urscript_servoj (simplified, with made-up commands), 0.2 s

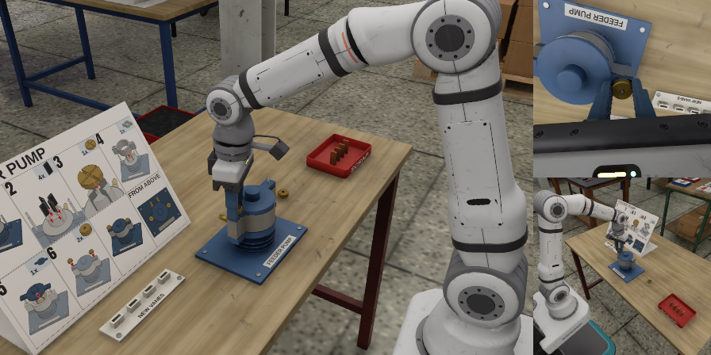R joints 0 12 111 0 57 167, 513 -3 135, 0 0 -100, -22 97 0, 25. Torso joints 414. Camera 113 694 725, 36 -76 -55, -90 -44 0
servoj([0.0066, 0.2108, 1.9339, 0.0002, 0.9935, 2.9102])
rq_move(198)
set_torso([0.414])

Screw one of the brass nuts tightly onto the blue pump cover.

servoj([0.0070, 0.2078, 1.9353, -0.0016, 0.9946, 2.9306])
rq_move(255)
